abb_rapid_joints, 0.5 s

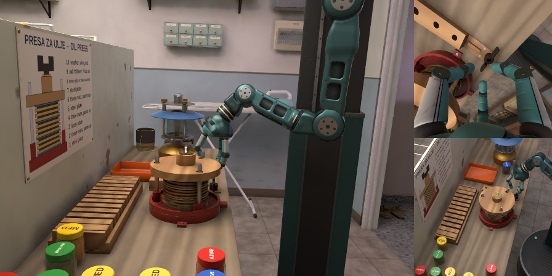R joints 96 -5 118 20 -71 157, 94 -344 68, 7 -9 -99, -32 94 -11, 39, tips 0 -27 153, 24 14 152, -24 14 153. Torso joints 739. Base. Camera 1172 -85 374, -95 -25 -20, -26 96 4
MoveAbsJ [95.6,-5.4,117.9,20.3,-70.8,156.8], vmax, fine, tool0;
g_MoveTo 38.5;
Set_thumb [0.0,-27.3,152.6];
Set_index [23.8,13.7,152.3];
Set_middle [-24.1,13.9,152.8];
Set_torso [738.7];
Set_base [0.0,0.0,0.0];

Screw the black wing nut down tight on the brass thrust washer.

MoveAbsJ [92.8,-4.2,109.8,12.4,-67.6,161.4], vmax, fine, tool0;
g_MoveTo 38.1;
Set_thumb [0.0,-27.1,152.2];
Set_index [23.8,13.9,152.4];
Set_middle [-24.0,14.0,152.9];
